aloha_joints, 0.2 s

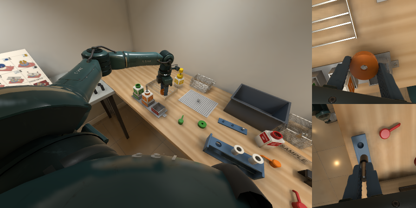R joints 107 99 -109 128 -93 90 -50, 295 -409 164, 0 1 -100, 98 -20 0, 9. L joints 85 44 -94 75 -92 81 -6, 551 287 114, 1 0 -100, -61 -79 0, 46. Torso joints 471. Base. Camera 96 44 539, 57 38 -73, 55 -83 0
[1.485, 0.761, -1.640, 1.316, -1.601, 1.420, -0.100, 0.42, 1.875, 1.731, -1.898, 2.228, -1.621, 1.574, -0.866, 0.08, 0.471, 0.000, 0.000, 0.000]

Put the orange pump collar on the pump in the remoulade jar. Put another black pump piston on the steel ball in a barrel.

[1.558, 0.888, -1.618, 1.420, -1.570, 1.515, 0.209, 0.38, 1.885, 1.559, -1.865, 2.247, -1.551, 1.580, -0.683, 0.07, 0.470, 0.000, 0.000, 0.000]
